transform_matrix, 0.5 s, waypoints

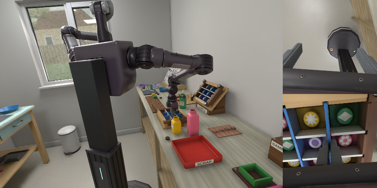R 367 -282 51, -1 0 -100, -85 -53 0, 3. L 443 256 406, 0 0 -100, 0 -100 0, 110. Base. Camera -612 -507 552, 86 42 -30, 40 -91 -10
right matrix: 0.532 -0.847 -0.007 0.367 -0.847 -0.532 0.002 -0.282 -0.005 0.004 -1.000 0.051; gripper: 0.003
left matrix: 1.000 0.000 -0.002 0.443 0.000 -1.000 0.001 0.256 -0.002 -0.001 -1.000 0.406; gripper: 0.110
base: 0.000 0.000 0.000

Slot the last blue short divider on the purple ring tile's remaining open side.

right matrix: 0.532 -0.847 -0.007 0.367 -0.847 -0.532 0.000 -0.282 -0.003 0.006 -1.000 0.047; gripper: 0.019
